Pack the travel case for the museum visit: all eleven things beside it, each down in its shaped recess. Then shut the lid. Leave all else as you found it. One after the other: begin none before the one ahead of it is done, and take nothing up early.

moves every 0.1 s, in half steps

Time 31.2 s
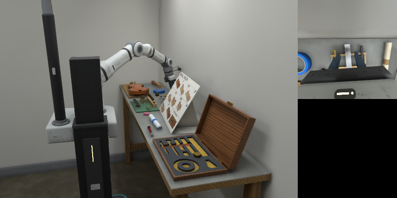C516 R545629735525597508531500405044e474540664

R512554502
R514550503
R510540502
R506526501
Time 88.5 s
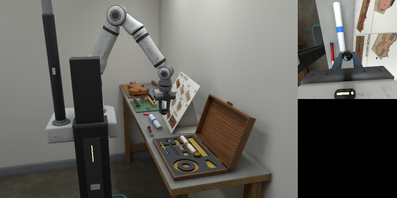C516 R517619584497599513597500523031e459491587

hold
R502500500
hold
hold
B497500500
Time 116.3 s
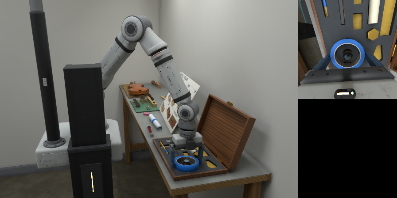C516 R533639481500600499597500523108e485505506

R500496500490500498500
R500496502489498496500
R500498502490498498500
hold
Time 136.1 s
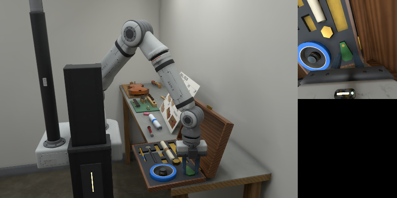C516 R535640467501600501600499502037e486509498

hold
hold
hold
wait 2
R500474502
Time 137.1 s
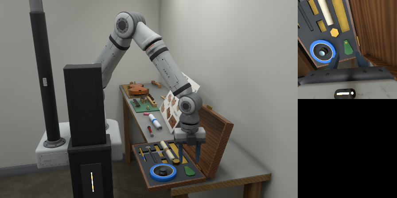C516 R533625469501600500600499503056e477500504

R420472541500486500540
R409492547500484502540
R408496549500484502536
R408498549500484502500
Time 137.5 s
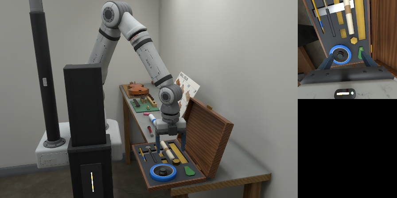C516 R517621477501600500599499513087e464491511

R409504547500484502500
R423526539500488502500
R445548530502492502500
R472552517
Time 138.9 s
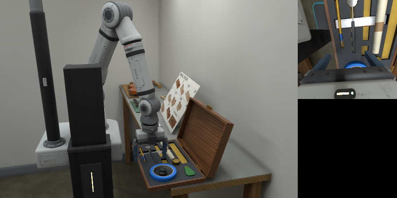C516 R497637488500600500597500524110e466493509

R502532502
R500526502
R500520500
R500512500
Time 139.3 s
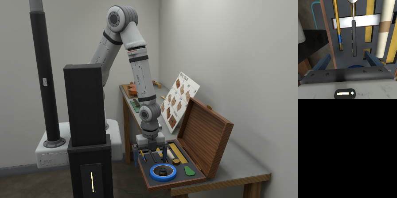C516 R497643488500600500597500524110e471496506

hold
hold
R500500500500500502460
R500500500500500502460
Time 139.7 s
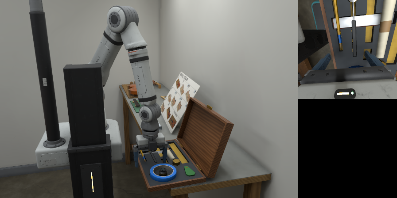C516 R497643488500600500597500524110e472497506

R500500500500500500460
R498500500500500500460
R498500500500500500490
R498500500500500500490
R498500500500500500490
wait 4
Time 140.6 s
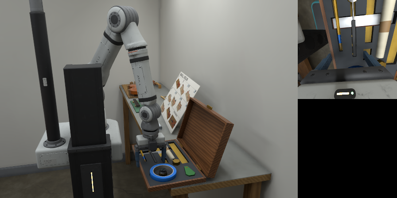C516 R497643488500600500597500524099e472497506

R507492506
R518486512
R536486522
R554490527501498496500
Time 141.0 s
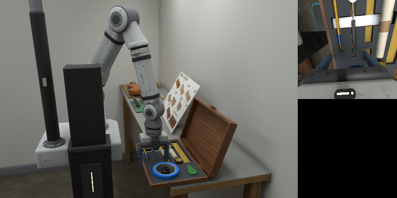C516 R501642491499600500597501523099e473497508

R558494528
R555494530500498498500
R557492532
R557494532500498498500
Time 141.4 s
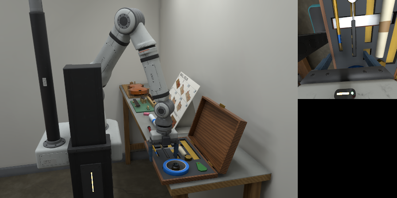C516 R512642497499600500598501522099e478498512

R557494532
R555494530
R544498523
R531504517
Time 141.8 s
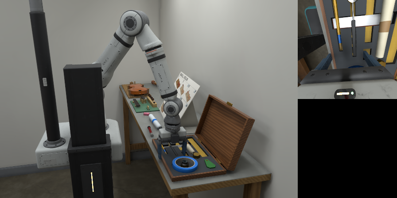C516 R521642502499600500598501522099e483500516

R518502510
R513502507500498498500
hold
hold
R511502504500498498511
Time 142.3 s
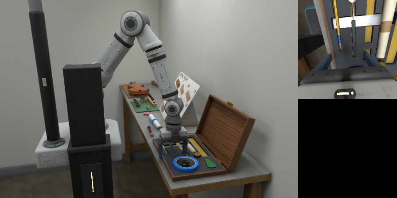C516 R522642503499600500598501522099e484501517

hold
hold
hold
hold
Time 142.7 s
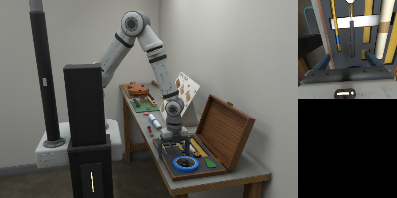C516 R523642503499600500597501523110e484501517

hold
R502474500
R501444504500500498460
R499418516500500498460
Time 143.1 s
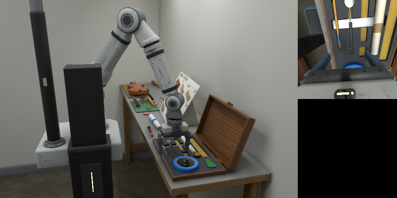C516 R523634504500600500597500522108e480497518

R491412533500500500460
R486432560500506502460
R478460585500510502462
R475484601502512500500
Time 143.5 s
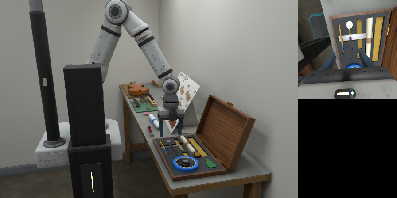C516 R520622516500600499598500519076e466489528

R472496605502512500500
R472500605500512500500
R472500605500512500500
R472500605502512500500
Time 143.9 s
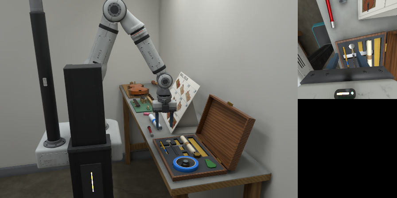C516 R514621541500600499600500509056e462487538

R472500605502512500500
R472500607502512502500
R472502607502512502500
R474502605502512500500
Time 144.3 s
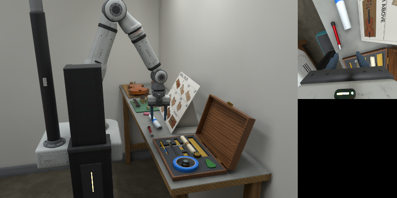C516 R508622564500600499600500500056e459486547

R474500605502510500500
R472500607502510500500
R472502607502510500500
R474502607502512500500
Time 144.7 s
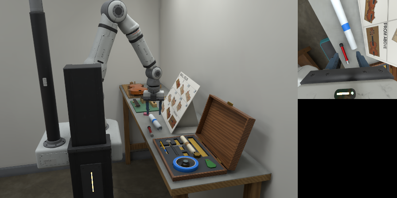C516 R502621587500600499600500492056e458487556

R474502607502512500500
R474502607502512500500
R474500607502512500500
R474500607502512500500
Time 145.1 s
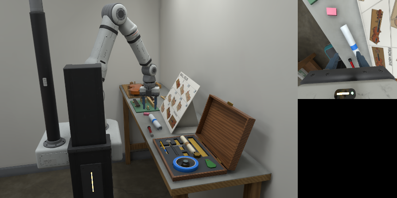C516 R497621610501600500599499483056e457490567

R474502607500512502500
R474502607500512502500
R474504605502512500500
R476512599502512500500
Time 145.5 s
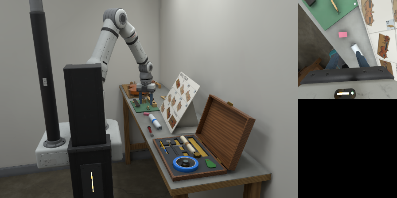C516 R491622633500600500597500474056e456495579

R478522589502510500500
R486532556
R496536522
R500522502
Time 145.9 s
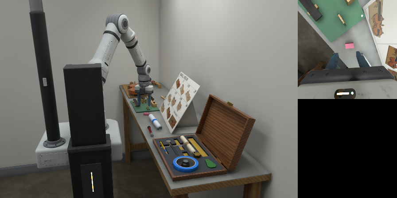C516 R489628643500600500596500471056e457501589

R500508498
hold
hold
hold
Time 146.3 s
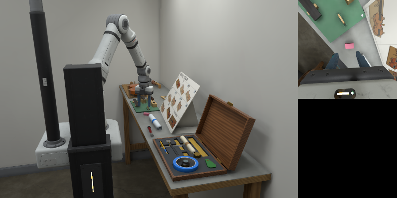C516 R489629643500600500596500471056e457501589

R513518507500498500500
R522536513
R518552512500498500500
R507554506
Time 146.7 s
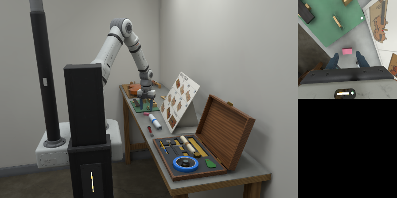C516 R492637645500600500596500472056e461506594

R500544498
R500530498500500500500
R498516500
hold
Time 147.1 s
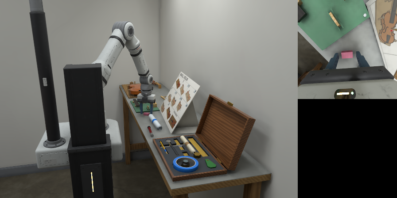C516 R492643645500600500596500472056e463510597

hold
R500498498500500500460
R500500498500500500460
R500500500500500500460
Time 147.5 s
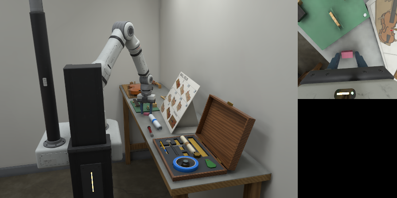C516 R492643645500600500596500472045e463510597

R500500500500500500460
R500500500500500500460
hold
hold
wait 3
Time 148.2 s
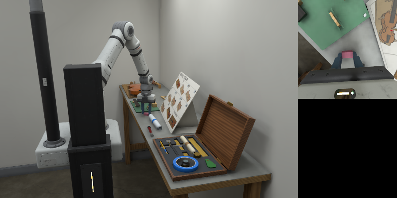C516 R492643645500600500596500472034e463510597

R500472500
R500442498
R504416493
R508408479
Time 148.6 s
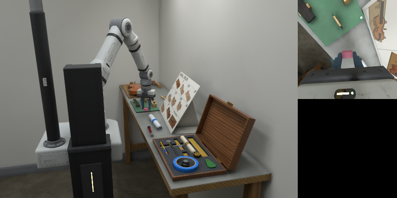C516 R492634644500600500596500472034e460504592

R518424453500508500500
R526448424500518500500
R531474406500522500500
R533490401498524500500
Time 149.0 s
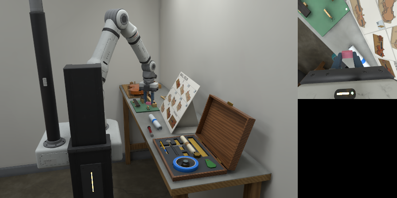C516 R496620632500600501593500464034e458495578

R533498399498524500500
R535500399498524500500
R535500397498524500500
R533500397498524500500
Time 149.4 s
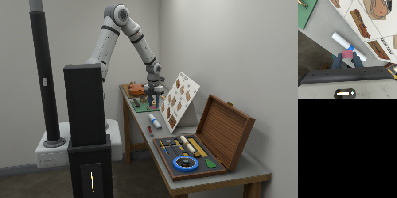C516 R504620607500600500584500446034e460491566

R533500399500524500500
R535500399500524500500
R535500399498522500500
R535500399498522500500
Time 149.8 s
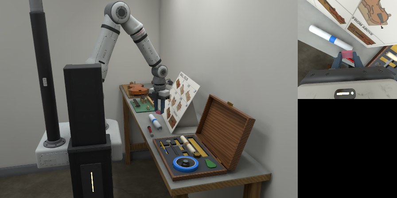C516 R511620584500600501573501432034e461489556

R535500399498522500500
R535500399498520500500
R535500399498520500500
R535500399498522500500
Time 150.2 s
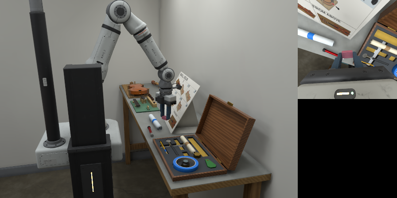C516 R519620562499600501562501421034e464488547

R535500397498524500500
R537500397498524500500
R537500397498524500500
R535500399498524500500
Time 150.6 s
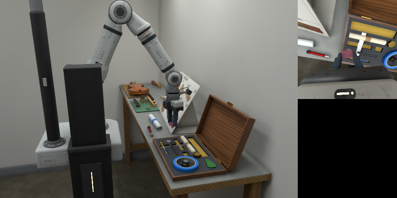C516 R526620540499600501547501412034e468489538

R535502399498524500500
R537502397498526500500
R537506397498526500500
R534516405498522500500
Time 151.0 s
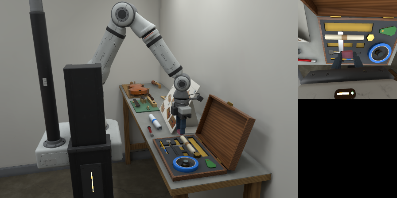C516 R533620518500600500529500404034e473492528

R525542428500516500500
R518562453
R511562478498502500500
R504546493
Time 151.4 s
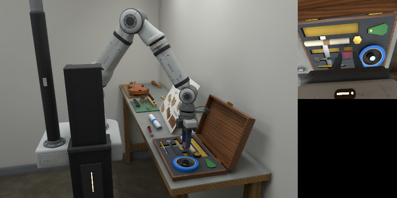C516 R537630506499600501522501402034e483499521

R500524500
hold
hold
R500500502
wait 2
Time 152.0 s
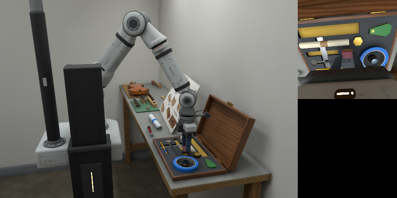C516 R537634506500600500522500402034e485501521

hold
R498510498500502498500
R496520497
R496522497500502500500
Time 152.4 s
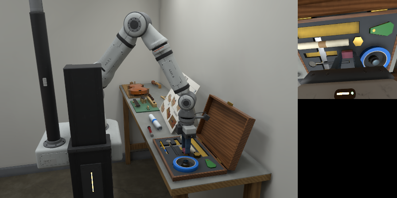C516 R536637506500600500521500402034e486501520

R498518500
R500514500
R500510500
R500506500
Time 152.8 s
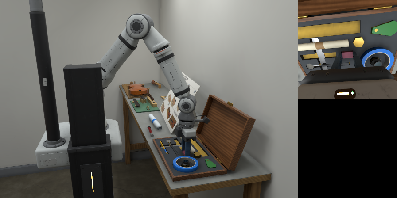C516 R536640506500600500520500402034e488503519

hold
hold
R500500500500500500510
R500500500500500500508
hold
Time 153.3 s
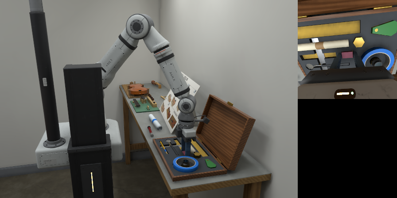C516 R536640506500600500521500402039e488503519

hold
hold
hold
R500474500
R499444504500500500508
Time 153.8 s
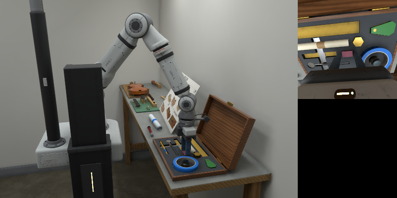C516 R536636506500600500520500402042e487502520

R495422515500502500500
R490420531500506500500
R486444548500518500500
R481470563500532500500
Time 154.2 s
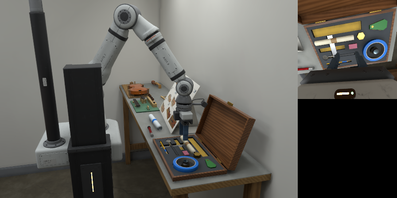C516 R534622514501600500511500401049e476494525

R477490571500536502500
R477498573500536502500
R475500572502536500500
R475500574502536500500
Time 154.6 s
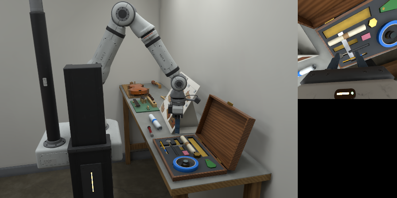C516 R529622528500600500486500401049e471491533

R476498577500538500500
R476500579500538500500
R472500584502536500500
R470500588502536500500
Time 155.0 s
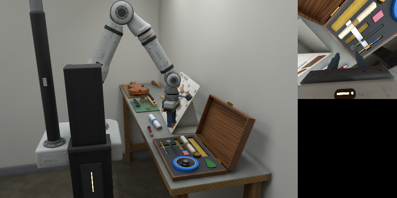C516 R523622548500600500456500410049e468489540

R471498592500536500500
R471500592500536500500
R471500592502536500500
R471500590502538500500
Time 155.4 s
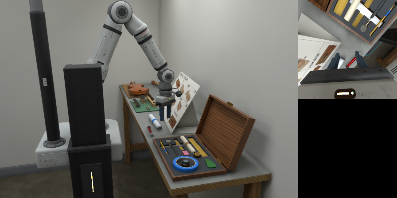C516 R517622568500600499434500425049e465489549

R472500586502538500500
R473500580502536500500
R476500577500536500500
R476500577500536500500
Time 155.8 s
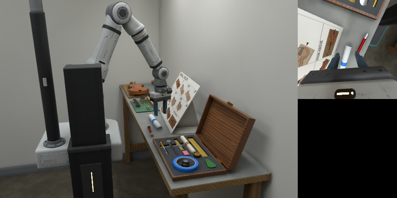C516 R512622583500600499417500444049e463489557

R476500579502536500500
R476500577502536500500
R477508573502534500500
R478518565500530500500
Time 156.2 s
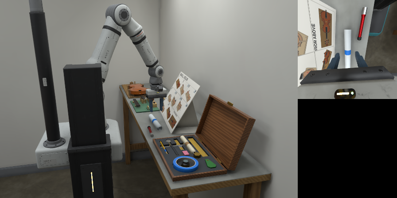C516 R506623602500600500405500470049e462491565

R487528542500518500500
R495534515
R500522502502502500500
hold
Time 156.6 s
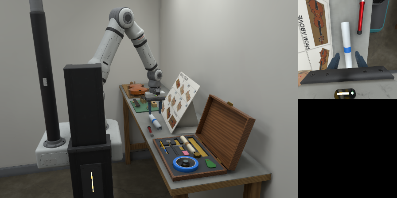C516 R505628606500600500403500476049e465494570

hold
hold
hold
R500522500500498500500
R500544500
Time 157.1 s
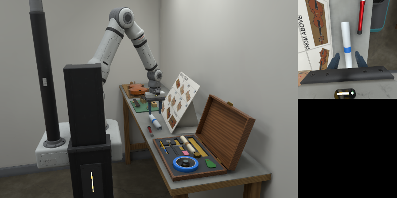C516 R505630605500600500403500475049e466495571

R500554500
R500550500
R498538500
R500526500
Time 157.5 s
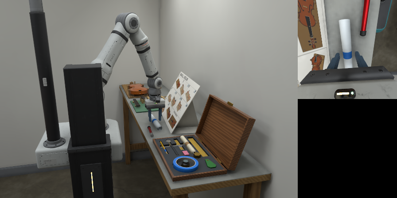C516 R505640606500600500403500475049e472500576

R500514498
hold
hold
R500498500500500500475
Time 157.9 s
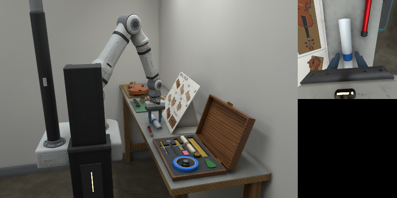C516 R505642605500600500403500475049e473502577

hold
hold
hold
hold
